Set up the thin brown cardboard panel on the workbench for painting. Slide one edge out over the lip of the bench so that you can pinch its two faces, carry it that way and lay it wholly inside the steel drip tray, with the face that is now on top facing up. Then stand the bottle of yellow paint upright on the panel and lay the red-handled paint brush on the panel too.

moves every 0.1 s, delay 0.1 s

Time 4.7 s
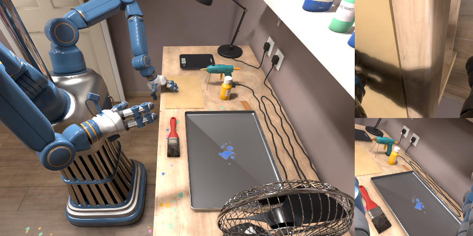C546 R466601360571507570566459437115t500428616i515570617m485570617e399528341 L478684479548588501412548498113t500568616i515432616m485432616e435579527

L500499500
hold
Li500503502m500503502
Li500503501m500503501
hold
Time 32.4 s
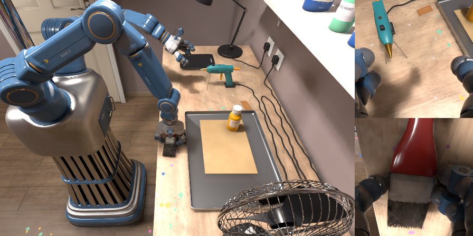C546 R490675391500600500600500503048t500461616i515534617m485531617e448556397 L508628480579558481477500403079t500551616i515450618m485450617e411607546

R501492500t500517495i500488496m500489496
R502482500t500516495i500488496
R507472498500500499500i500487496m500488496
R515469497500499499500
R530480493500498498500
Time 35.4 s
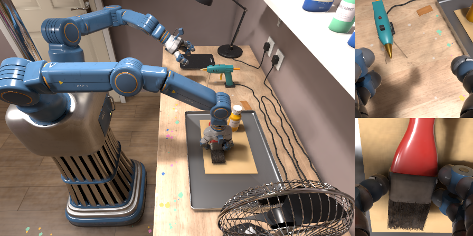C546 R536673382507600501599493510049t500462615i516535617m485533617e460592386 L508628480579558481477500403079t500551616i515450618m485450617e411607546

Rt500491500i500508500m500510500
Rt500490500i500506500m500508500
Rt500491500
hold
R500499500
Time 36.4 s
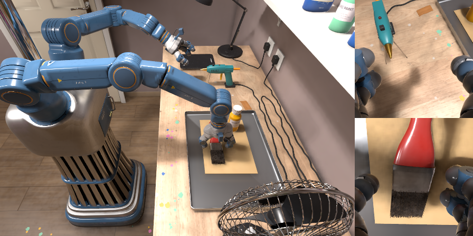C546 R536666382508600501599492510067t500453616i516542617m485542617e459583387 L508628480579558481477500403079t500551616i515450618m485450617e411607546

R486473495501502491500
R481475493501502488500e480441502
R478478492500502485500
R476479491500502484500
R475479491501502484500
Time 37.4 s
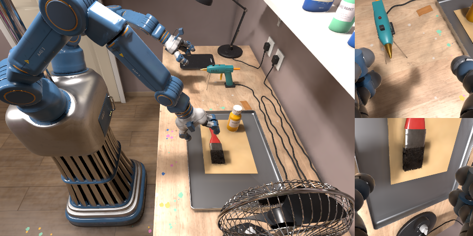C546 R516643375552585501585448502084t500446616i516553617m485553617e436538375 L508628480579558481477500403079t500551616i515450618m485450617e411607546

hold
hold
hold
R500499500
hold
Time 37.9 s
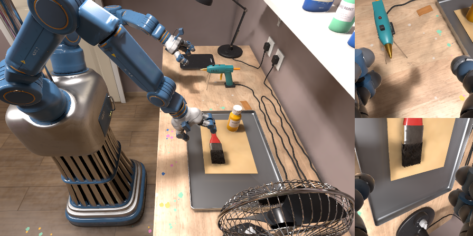C546 R515642374555584501584445502084t500446616i516553617m485553617e435538374 L508628480579558481477500403079t500551616i515450618m485450617e411607546

hold
hold
hold
hold
hold
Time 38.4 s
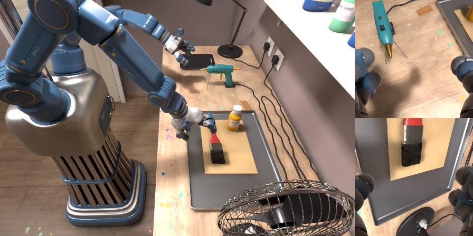C546 R515642374555584501584445502084t500446616i516553617m485553617e435538374 L508628480579558481477500403079t500551616i515450618m485450617e411607546

hold
hold
hold
hold
hold
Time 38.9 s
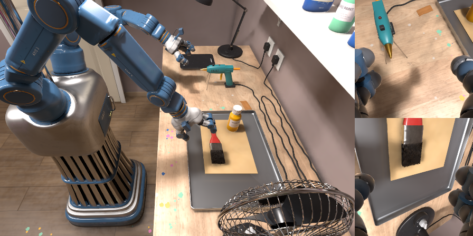C546 R515642374555584501584445502084t500446616i516553617m485553617e435538374 L508628480579558481477500403079t500551616i515450618m485450617e411607546

done
